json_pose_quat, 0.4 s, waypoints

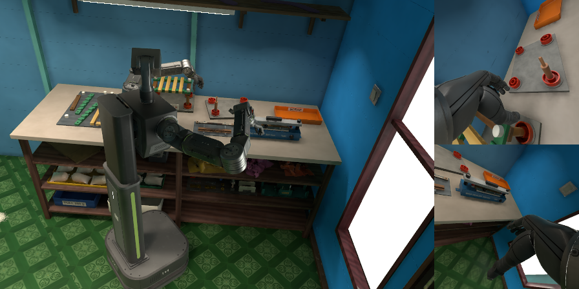R 451 -301 276, 0 0 -100, 100 0 0, 81, tips 13 -10 103, 18 89 104, 3 90 105, -11 90 102, -24 88 86. L 618 371 188, 2 0 -100, -99 -16 -2, 47, tips 12 -9 104, 18 -69 106, 4 -69 105, -11 -70 102, -23 -71 92. Base. Camera -564 -1188 1184, 54 60 -59, 78 -62 8
{"right": {"position": [0.451, -0.301, 0.276], "rotation": [0.001, -0.708, -0.707, 0.001], "gripper": 0.081, "thumb": [0.013, -0.010, 0.103], "index": [0.018, 0.089, 0.104], "middle": [0.003, 0.090, 0.105], "ring": [-0.011, 0.090, 0.102], "little": [-0.024, 0.088, 0.086]}, "left": {"position": [0.618, 0.371, 0.188], "rotation": [0.007, -0.761, 0.649, -0.006], "gripper": 0.047, "thumb": [0.012, -0.009, 0.104], "index": [0.018, -0.069, 0.106], "middle": [0.004, -0.069, 0.105], "ring": [-0.011, -0.070, 0.102], "little": [-0.023, -0.071, 0.092]}, "base": [0.000, 0.000, 0.000]}

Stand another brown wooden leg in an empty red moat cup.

{"left": {"position": [0.516, 0.504, 0.191], "rotation": [0.001, -0.835, 0.551, -0.002], "gripper": 0.048}}
